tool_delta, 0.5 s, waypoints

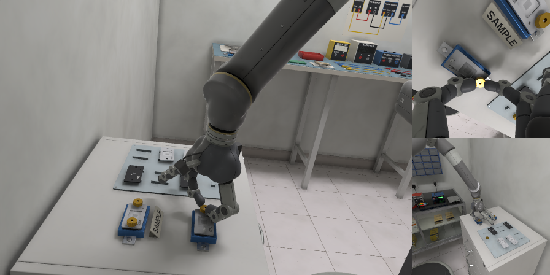R 46 437 609, -7 99 8, -65 -10 76, 13, tips 0 -21 157, 30 120 161, 0 15 158, -30 121 160. Camera 463, 5 40 91, 99 -12 0

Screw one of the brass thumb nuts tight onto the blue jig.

R499498501500487623488t500506497i500489508m500491496r500488508
